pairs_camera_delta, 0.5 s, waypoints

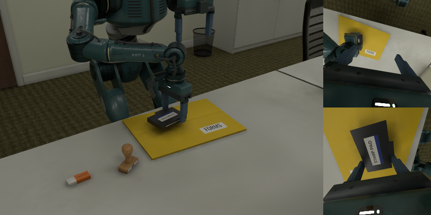R 41 20 1071, 0 87 49, -65 -37 66, 75. L 105 -237 1053, 0 87 49, 84 -27 48, 110. Camera 584, 0 -87 -49

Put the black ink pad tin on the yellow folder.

R: position x=+60 y=-12 z=+16 rotation rx=-0.2 ry=-2.4 rz=-1.6 grip=-10 | L: position x=+0 y=+0 z=+0
